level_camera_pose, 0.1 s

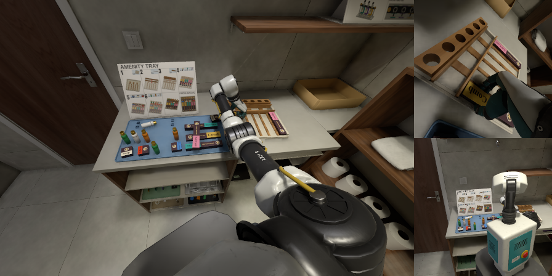R 179 541 638, -18 98 -4, 98 18 8, 36, tips 16 23 125, 22 74 127, 2 75 127, -10 40 66, -21 39 60. Base. Head -32 47. Camera 579, 2 76 65, 100 -2 0
R545635410482598496598518508036t500500500i500500500m500500500r500500500l500500500 B500500500 E500500

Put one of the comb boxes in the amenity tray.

R545636409482598495598518508035t499499499i500498500m500499500r500500499
